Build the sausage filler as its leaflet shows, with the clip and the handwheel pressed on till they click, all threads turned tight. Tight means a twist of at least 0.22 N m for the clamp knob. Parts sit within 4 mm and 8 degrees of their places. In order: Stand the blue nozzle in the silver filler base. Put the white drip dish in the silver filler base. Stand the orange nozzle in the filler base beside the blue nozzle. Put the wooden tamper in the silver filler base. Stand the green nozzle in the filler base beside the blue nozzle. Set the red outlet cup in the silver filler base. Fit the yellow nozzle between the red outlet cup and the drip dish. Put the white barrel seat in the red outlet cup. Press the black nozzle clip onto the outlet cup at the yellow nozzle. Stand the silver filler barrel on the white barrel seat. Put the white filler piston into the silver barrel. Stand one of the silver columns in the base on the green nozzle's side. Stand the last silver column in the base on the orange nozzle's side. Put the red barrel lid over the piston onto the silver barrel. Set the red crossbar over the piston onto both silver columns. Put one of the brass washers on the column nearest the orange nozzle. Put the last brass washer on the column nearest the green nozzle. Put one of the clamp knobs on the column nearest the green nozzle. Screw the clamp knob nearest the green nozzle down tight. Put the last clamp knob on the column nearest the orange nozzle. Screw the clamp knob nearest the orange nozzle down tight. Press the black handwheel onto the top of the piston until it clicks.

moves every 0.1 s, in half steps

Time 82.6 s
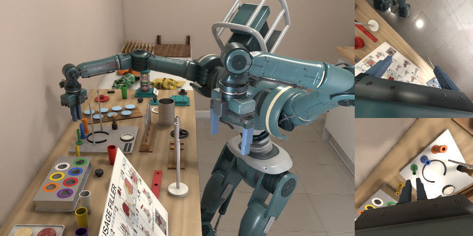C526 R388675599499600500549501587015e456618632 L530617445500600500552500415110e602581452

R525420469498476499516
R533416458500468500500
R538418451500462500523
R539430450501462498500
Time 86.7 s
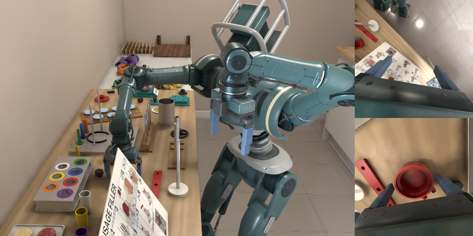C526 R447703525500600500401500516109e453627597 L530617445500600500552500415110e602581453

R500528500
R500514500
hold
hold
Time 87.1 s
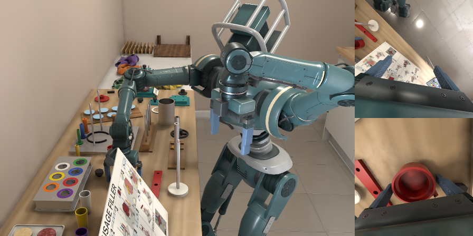C526 R447705525500600500401500516109e453629597 L530617445500600500552500415110e602581453

R500500500500500500460
R500500500500500500460
R500500500500500500460
R500500500500500500460
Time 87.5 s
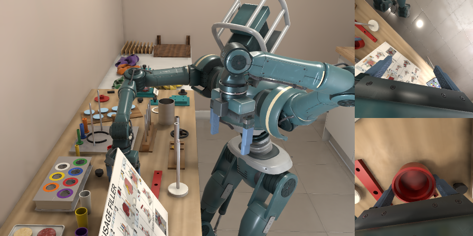C526 R447706525500600500401500516093e453629597 L530617445500600500552500415110e602581453

R500498500500500500490
R500498500500500500490
R500498500500500500490
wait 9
R500478500
R500456503500502500500
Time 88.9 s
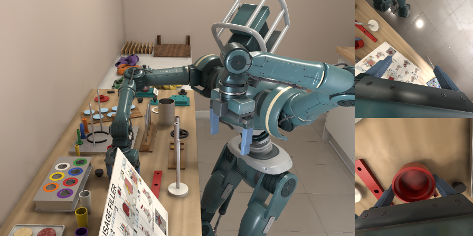C526 R447703525500600500401500516093e453629597 L529617445500600500552500415110e602581453

R501430513500510500500
R501412526500518500500
R500414540500528500500
R499428552500534500500e500454557
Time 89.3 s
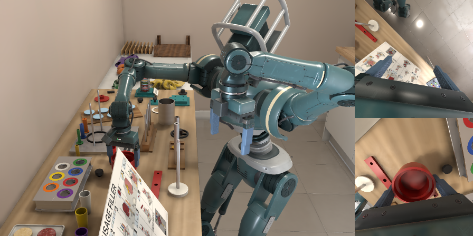C526 R448686532501600500405501532093e453621605 L530617445500600500552500415110e602581453

R497440558500538500500
R496444556500538500500
R495450558502538501500
R491452556502538501500
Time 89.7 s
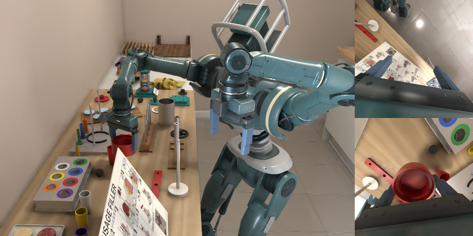C526 R447675544500600500418500557093e454614617 L530617445500600500552500415110e602581452

R489454556501540498500
R487456558501538498500
R486458557500538500500
R483460557502538501500
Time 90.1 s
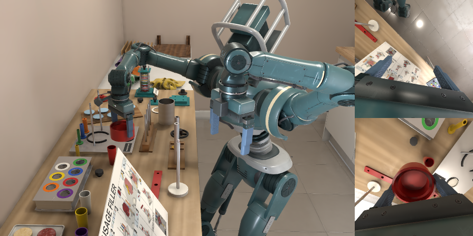C526 R444666557500600499438501579093e456611630 L530617445500600500552500415110e602581452

R480460557502538501500
R477460555500538500500
R475458558500538500500
R473460557500538500500
